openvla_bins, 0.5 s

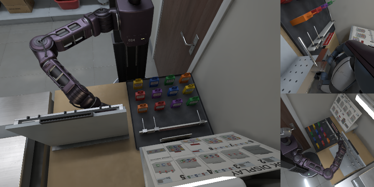R -134 126 731, 4 81 59, 99 -12 11, 11, tips 14 22 91, 15 54 92, 5 38 53, -9 36 47, -19 36 43. Base. Camera 1768, 4 -46 -89

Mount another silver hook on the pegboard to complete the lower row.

128 129 130 128 128 128 0 127 125 130 127 132 130 128 128 128 128 128 128 128 128 128 128 128 128
